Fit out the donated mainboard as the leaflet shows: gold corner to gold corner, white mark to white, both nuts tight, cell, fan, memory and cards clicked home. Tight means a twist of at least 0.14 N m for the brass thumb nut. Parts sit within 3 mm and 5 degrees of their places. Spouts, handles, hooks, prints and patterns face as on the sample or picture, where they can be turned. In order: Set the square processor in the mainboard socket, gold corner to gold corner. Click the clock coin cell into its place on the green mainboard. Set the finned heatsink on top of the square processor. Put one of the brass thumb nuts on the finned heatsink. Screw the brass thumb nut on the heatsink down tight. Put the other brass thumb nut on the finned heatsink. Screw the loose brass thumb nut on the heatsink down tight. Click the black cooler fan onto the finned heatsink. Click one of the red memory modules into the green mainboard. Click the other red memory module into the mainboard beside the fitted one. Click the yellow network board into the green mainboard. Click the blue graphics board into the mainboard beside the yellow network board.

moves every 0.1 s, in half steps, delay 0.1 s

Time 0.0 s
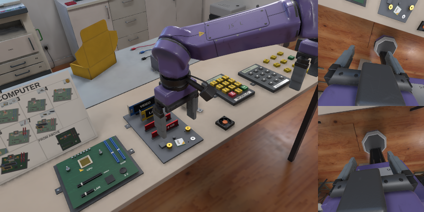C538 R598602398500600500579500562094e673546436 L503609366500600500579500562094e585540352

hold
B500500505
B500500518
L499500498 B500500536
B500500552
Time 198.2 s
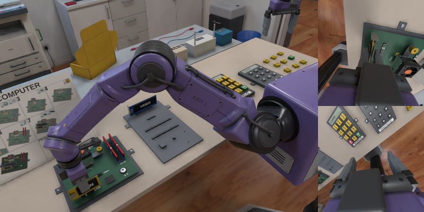C538 R614602487500600500600500508094e691561458 L425667362500600500445500584020e492561363

L500496500
L500490500
L501474504
L505458511
L514446533
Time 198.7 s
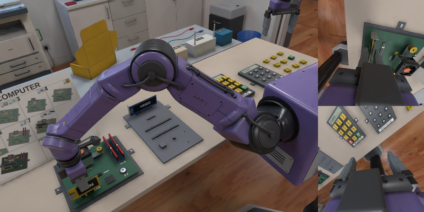C538 R614602487500600500600500508094e691561458 L425665362500600500445500583020e492560363

L522442556
L535446584
L540452603
L545460614
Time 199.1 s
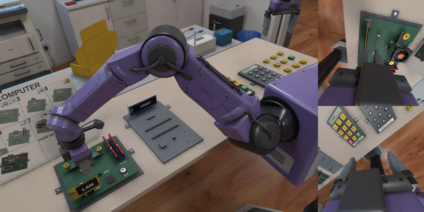C538 R614602487500600500600500508094e691561458 L429655372500600500445500583020e498555367

L547464620500500500518
L547464620
L547464620
L547464620
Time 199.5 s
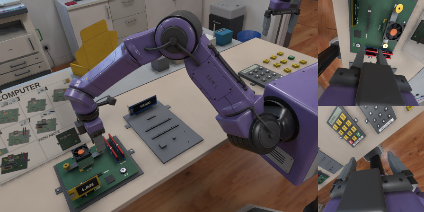C538 R614602487500600500600500508094e691561458 L437648393500600499445500583038e507550376

L548462622
L548462622502500499500
L549464619
L547464620
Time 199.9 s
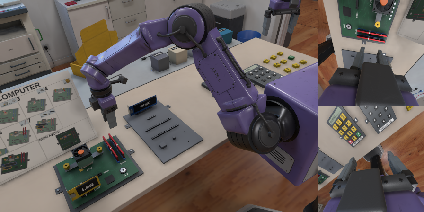C538 R614602487500600500600500508094e691561458 L445642414500600500445500583038e514549385

L547464620
L548466622
L547474620
L546492616
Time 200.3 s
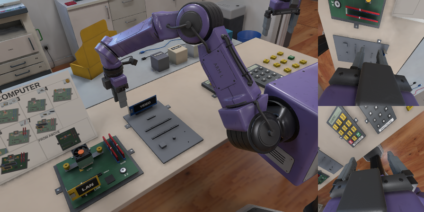C538 R614602487500600500600500508094e691561458 L454636434500600500445500583038e520550392

L544514610
L540544601
L536570594
L533588586
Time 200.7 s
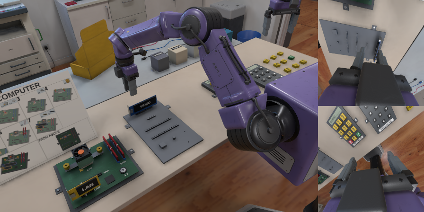C538 R614602487500600500600500508094e691561458 L461639453500600499445500583038e522556401

L532594580
L526586567
L522570554
L514546535
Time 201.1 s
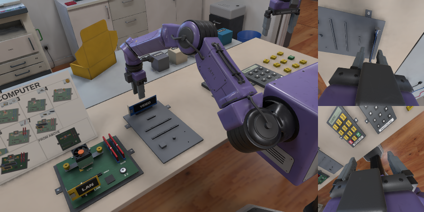C538 R614602487500600500600500508094e691561458 L466652465500600499445501583038e521567410

L507526519
L502510508
hold
hold
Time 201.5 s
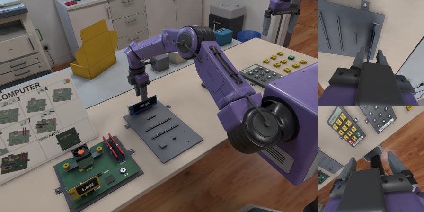C538 R614602487500600500600500508094e691561458 L468659470500600500445500583038e521572413

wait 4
L501504498500500500484
L501512498
L501528498
L500542500
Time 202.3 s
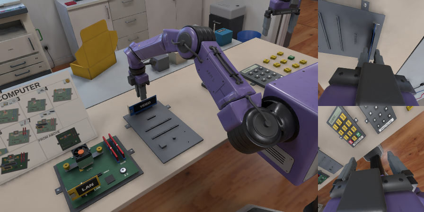C538 R614602487500600500600500508094e691561458 L468659470500600500445500583022e521572413

L500548500
L500544500
L499532498
L500518500
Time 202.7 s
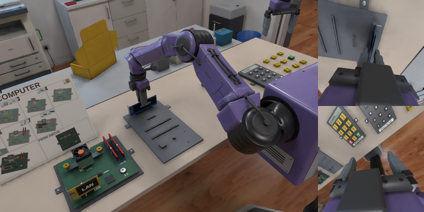C538 R614602487500600500600500508094e691561458 L468667470500600500445500583022e520576414

L500508500
hold
hold
L500500500500502500478
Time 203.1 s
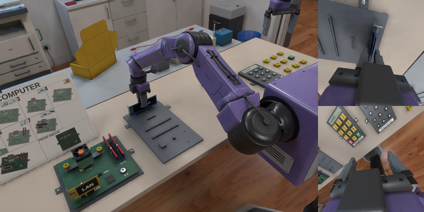C538 R614602487500600500600500508094e691561458 L468669470500600500445500583022e519577415

hold
hold
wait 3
L501498498
L502494499
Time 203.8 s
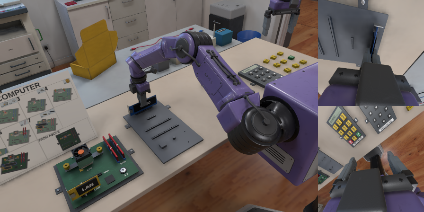C538 R614602487500600500600500508094e691561458 L468669470500600500445500584008e519577415

L502486499
L499474498
L498454494
L494434487
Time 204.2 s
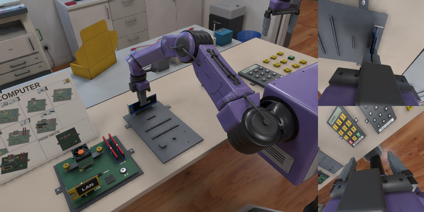C538 R614602487500600500600500508094e691561458 L468667469500600500446500584008e520576414

L488412472e512448476
L481400456e511440468
L475394441e509434458
L467394428e504434451
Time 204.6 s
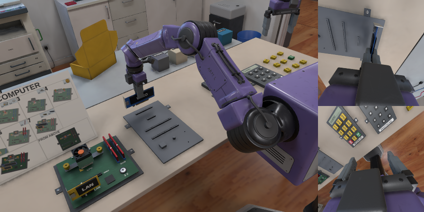C538 R614602487500600500600500508094e691561458 L466652465500600500446500584008e521568410

L464402419
L459416410
L455444401
L450472392
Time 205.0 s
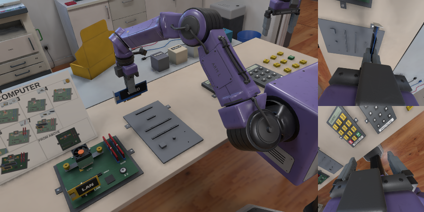C538 R614602487500600500600500508094e691560458 L459636451500600501446499584008e522557402

L448500384
L445518381
L444530379
L444536379
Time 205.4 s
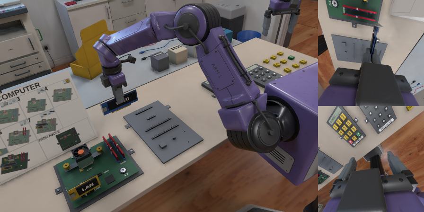C538 R614602487500600500600500508094e691560458 L450636431500600500446500584008e519551393

L447538380
L447538380500498500500
L447540382
L447544382
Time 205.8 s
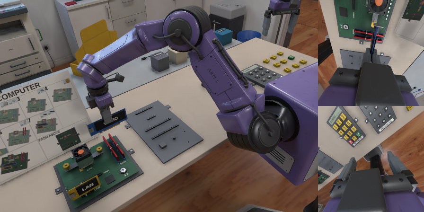C538 R614602487500600500600500508094e691560458 L440643410500600501445500584008e512550385

L448548384
L448554386
L452560391
L453564397
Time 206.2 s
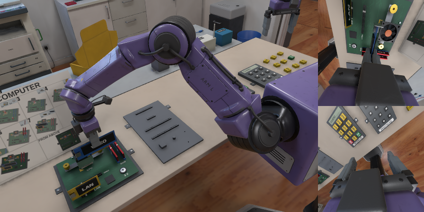C538 R614602487500600500600500508094e691560458 L431651391501600501445500584008e503553377

L463560415
L471552436
L483536461
L492520479
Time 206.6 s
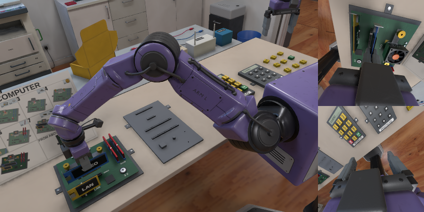C538 R614602487500600500600500508094e691560458 L425662376501600501445500584008e495559370

L498508492
hold
hold
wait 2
L501498502
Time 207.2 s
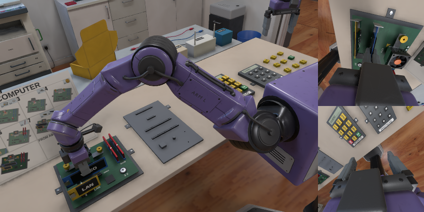C538 R614602487500600500600500508094e691560458 L424664375500600500445500584008e493561369

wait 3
L500502500
L498504499
L499508498
L500510500
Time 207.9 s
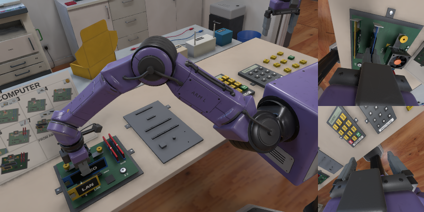C538 R614602487500600500600500508094e691560458 L424664375500600500445500584008e493561369

L502508501
L502506501
L504502501
L505502503
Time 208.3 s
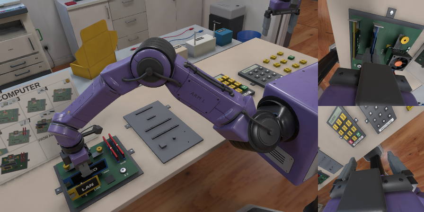C538 R614602487500600500600500508094e691560458 L424666375500600500445500584008e492562369

L502504501
L500504500
hold
hold
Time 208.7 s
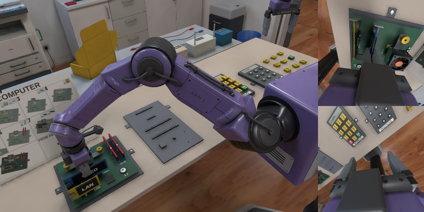C538 R614602487500600500600500508094e691560458 L424666375500600500445500583008e492562370

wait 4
L501498502
hold
hold
L501502502
L501506502
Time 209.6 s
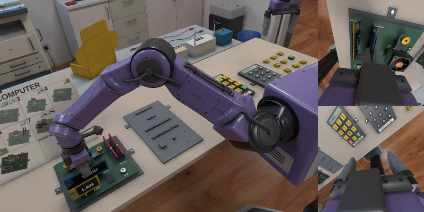C538 R614602487500600500600500508094e691560458 L424667375500600500445500583008e492562370

L501512502
L501518502
L501526502
L501532502
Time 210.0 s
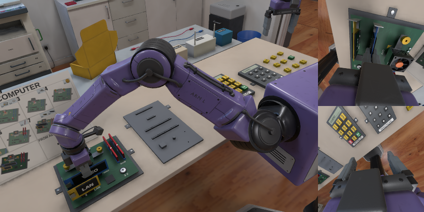C538 R614602487500600500600500508094e691560458 L424667375500600500445500583008e491563370

L501536502
L501540502
hold
hold
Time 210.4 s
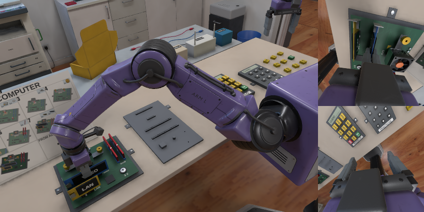C538 R615602487500600500600500508094e691560458 L424667375499600500445500583008e491564370

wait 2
L501528502
L501516502
L501506502
L501496502
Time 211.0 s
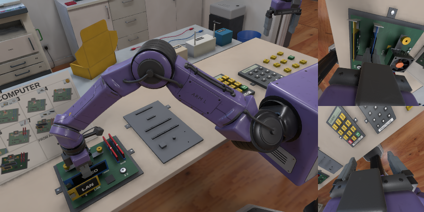C538 R615602487500600500600500508094e691561458 L424667375499600500445500583008e491563370

L501494504
hold
hold
hold
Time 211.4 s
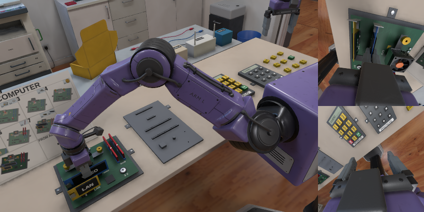C538 R614602487500600500600500508094e691561458 L424667375500600500445500583008e492562370

L501494504499500498512
hold
hold
hold
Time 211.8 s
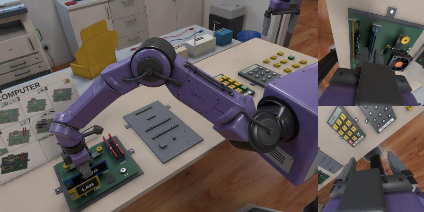C538 R614602487500600500600500508094e691560458 L424666375500600500445500584020e492562370

hold
hold
hold
hold
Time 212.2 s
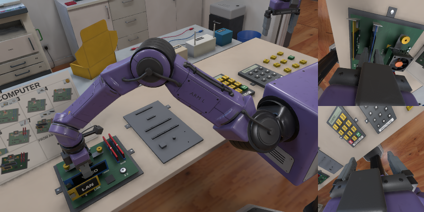C538 R614602487500600500600500508094e691560458 L424666375501600500445500583020e492562370

L501500498
hold
L499502498
hold
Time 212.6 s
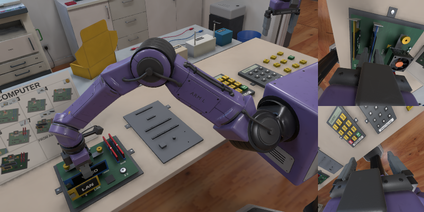C538 R614602487500600500600500508094e691560458 L424666375501600500445500583020e492562370

hold
hold
L500496500
L500490500
L500474500
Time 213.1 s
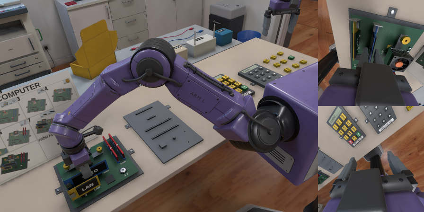C538 R614602487500600500600500508094e691560458 L424667375501600500445501583020e492563370

L502456499
L502432499
L502410499
L500392500
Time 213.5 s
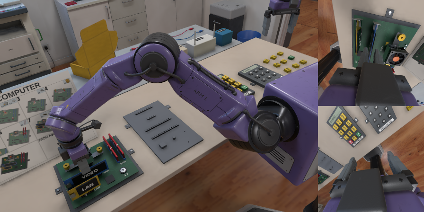C538 R614602487500600500600500508094e691560458 L424658375500600500445500583020e494559369

L500382500
L500388500
L500402500500500500540
L500432500500500500540
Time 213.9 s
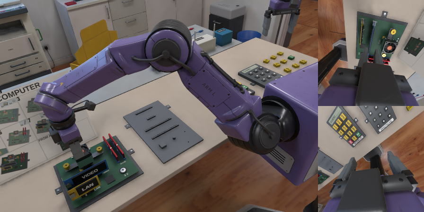C538 R614602487500600500600500508094e691560458 L424641375500600500445500583020e501552368

L500460500500500500540
L499484498500500500534
hold
L500498500
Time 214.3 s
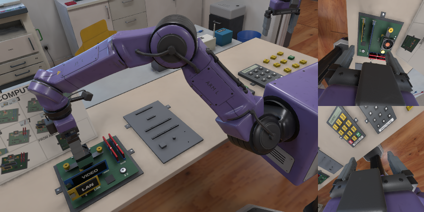C538 R614602487500600500600500508094e691560458 L424632375500600500445500583094e503550367

hold
hold
hold
hold
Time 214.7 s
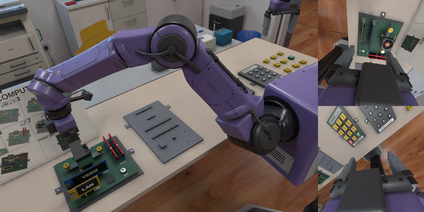C538 R614602487500600500600500508094e691560458 L424632375500600500445500583094e503550367

hold
hold
hold
hold
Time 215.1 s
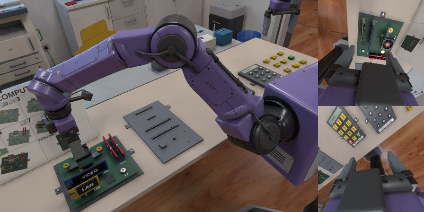C538 R614602487500600500600500508094e691560458 L424632375500600500445500583094e503550367

done
